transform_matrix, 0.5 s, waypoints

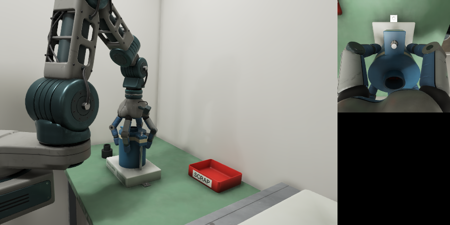R 448 -37 114, 0 0 -100, -50 87 0, 90, tips 0 -54 157, 55 0 157, 0 55 157, -55 0 157. Base. Camera -60 -621 375, 75 63 -19, 65 -76 5
matrix: -0.868 -0.497 -0.005 0.448 -0.497 0.868 0.000 -0.037 0.004 0.002 -1.000 0.114; gripper: 0.090; thumb: 0.000 -0.054 0.157; index: 0.055 0.000 0.157; middle: 0.000 0.055 0.157; ring: -0.055 0.000 0.157
base: 0.000 0.000 0.000

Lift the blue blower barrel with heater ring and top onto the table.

matrix: -0.868 -0.496 -0.003 0.448 -0.496 0.868 0.000 -0.037 0.003 0.001 -1.000 0.194; gripper: 0.075; thumb: 0.000 -0.041 0.154; index: 0.034 0.000 0.153; middle: 0.000 0.035 0.153; ring: -0.034 0.000 0.153
